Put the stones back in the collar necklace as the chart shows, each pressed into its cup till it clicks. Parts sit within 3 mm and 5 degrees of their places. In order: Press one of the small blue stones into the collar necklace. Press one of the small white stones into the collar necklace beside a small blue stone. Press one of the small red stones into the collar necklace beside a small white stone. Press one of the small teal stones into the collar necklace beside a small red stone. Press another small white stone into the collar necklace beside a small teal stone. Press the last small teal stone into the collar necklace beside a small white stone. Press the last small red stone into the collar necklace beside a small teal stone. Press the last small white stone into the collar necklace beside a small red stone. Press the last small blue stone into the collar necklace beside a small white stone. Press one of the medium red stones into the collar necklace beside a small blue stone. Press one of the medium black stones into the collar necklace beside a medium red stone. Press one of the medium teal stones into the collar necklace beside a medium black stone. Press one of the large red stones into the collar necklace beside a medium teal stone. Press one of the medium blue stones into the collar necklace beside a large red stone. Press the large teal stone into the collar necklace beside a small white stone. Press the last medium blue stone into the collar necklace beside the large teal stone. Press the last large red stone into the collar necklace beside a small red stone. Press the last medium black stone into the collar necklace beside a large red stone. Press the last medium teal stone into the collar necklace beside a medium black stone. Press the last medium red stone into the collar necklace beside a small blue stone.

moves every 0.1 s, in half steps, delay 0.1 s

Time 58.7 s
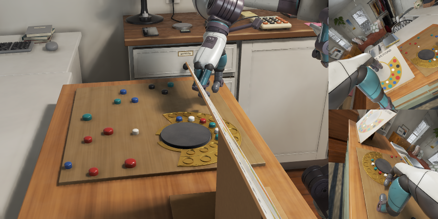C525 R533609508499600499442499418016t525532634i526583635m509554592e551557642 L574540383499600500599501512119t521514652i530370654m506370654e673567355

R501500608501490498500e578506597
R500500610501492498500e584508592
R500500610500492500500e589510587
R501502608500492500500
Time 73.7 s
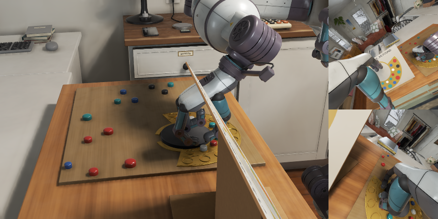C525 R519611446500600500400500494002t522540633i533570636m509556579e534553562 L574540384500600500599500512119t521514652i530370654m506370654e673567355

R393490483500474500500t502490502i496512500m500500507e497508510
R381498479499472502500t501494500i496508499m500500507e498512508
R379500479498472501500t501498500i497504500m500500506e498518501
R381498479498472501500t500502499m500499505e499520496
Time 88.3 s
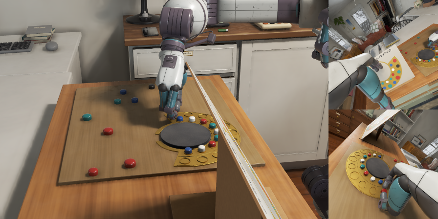C525 R507617492500600500469500405005t523539633i527572636m509556579e542574626 L574540383500600500599500512119t521514652i530370654m506370654e673567355

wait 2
R500500500t501509497i501492496
R500496500t499500500i500499500
R500486500t500499500i500501500
R499472504
R492464523500496500500t500498500i500502500
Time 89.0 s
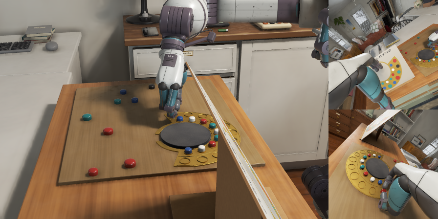C525 R507616492500600500468500405005t523538634i527573636m509556579e542574626 L574540384500600500599500512119t521514652i530370654m506370654e673567355

R486464546500490500500t500496500i499506500m500499505
R475474572500484500500t501494500i499509499m500500507e524492552
R470486591500482500500t501492500i499510499m500500507e530498559
R466496601500482500500t501495500m500500507e534508560
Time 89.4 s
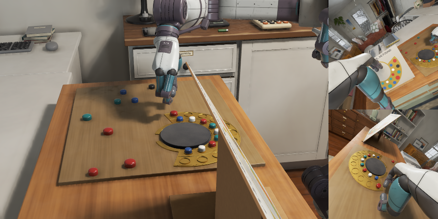C525 R504610502499600500476500403014t524534633i526580636m509555584e544572632 L574540383500600500599500512119t521514652i530370654m506370654e673567355

R468498601500482500500t500498500m500499506e533512556
R468500601501482498500t500501500m500499506e532512552
R468502601501482498500e530510545
R466500601501482498500e529508541
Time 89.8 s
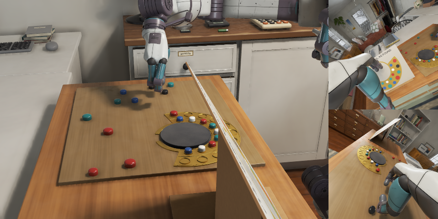C525 R498609523500600499488499401018t524531633i525585635m509554592e551574644 L574540384500600500599500512119t521514652i530370654m506370654e673567355

R466502599502482501500e526506536
R472506586502484499500e522506528
R479508567502488499500
R486516538502492499500
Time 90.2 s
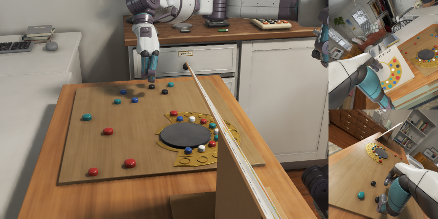C525 R492610541500600499500499400018t524531633i525585635m509554593e557575652 L574540384500600500599500512119t521514652i530370654m506370654e673567355

R494522515
R499520502
R500512500
hold
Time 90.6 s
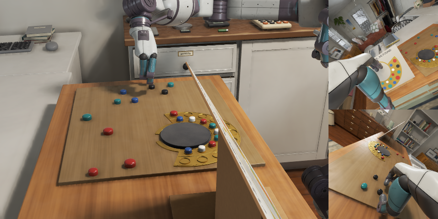C525 R490613545500600500503500400018t524531633i525585635m509554593e558577653 L574540383500600500599500512119t521514652i530370654m506370654e673567355

hold
R500500500
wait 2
R505512497t500503500i500496500
R510522494t500505500i500495500
R510524494i500495500
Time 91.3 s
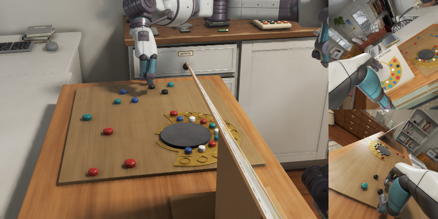C525 R491614544500600500503500400017t524532633i525584635m509554593e558578653 L574540383500600500599500512119t521514652i530370654m506370654e673566355

R505514497i501495500
R502508501i501495500
Rt500501500i501495500
Rt500502500i500495500
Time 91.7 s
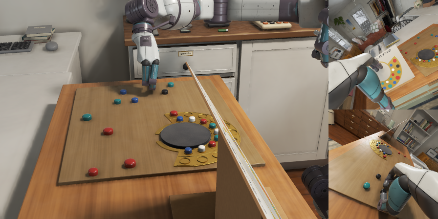C525 R492618544500600500503500400009t524536633i526577636m509554593e559579653 L574540383500600500599500512119t521514652i530370654m506370654e673567355

Rt500503500i500495500
Rt500504500i500495500
Rt500504500i501495500
Rt500501499i500498499
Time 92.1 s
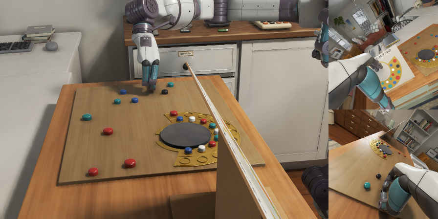C525 R492618544500600500503500400005t524538634i527572636m509554593e559579654 L574540383500600500599500512119t521514652i530370654m506370654e673567355

R498500499t501503497i501496497m500500497
R498492499t501505497i501495496m500499496
R501480496500498500500i501496497
R512470478500490500500t500507498i501494498m500500496e490486489
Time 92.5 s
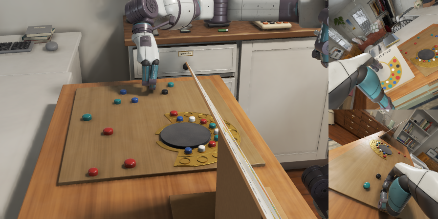C525 R492617544500600500503500400005t524538633i527572636m509554590e559579653 L574540384500600500599500512119t521514652i530370654m506370654e673567355

R524468455500482500500m500500496e478484474
R535474429500474500500m500500496e466490456
R544486412500470500500i501494497m500500496e459498442
R548498403500468500500e457506433
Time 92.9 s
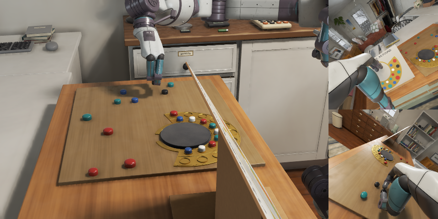C525 R496611536500600500513500401004t524538634i527572636m509554585e555577649 L574540384500600500599500512119t521514652i530370654m506370654e673566355

R548500401500468500500m500500496e457506427
R548500401500468500500e456504422
R548500401501468498500e459504419
R548500401501468498500m500501498e460500415
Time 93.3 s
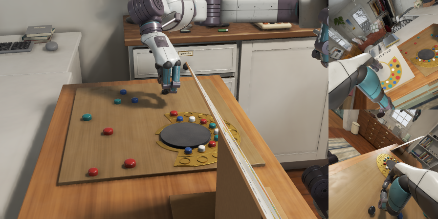C525 R506611516499600500535500406004t524538634i527572636m509554581e546578634 L574540384500600500599500512119t521514652i530370654m506370654e673566355

R547500405500468500500e464502414
R542502416500472500500e471504422
R534502432498478499500e479504437
R521510460498486499500
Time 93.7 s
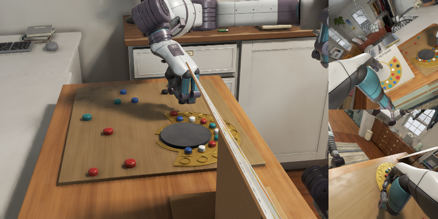C525 R515611497500600500554500416004t524538634i527572636m509555579e539578617 L574540383500600500599500512119t521514652i530370654m506370654e673566355

R508518484
R501518498
R500512500
hold
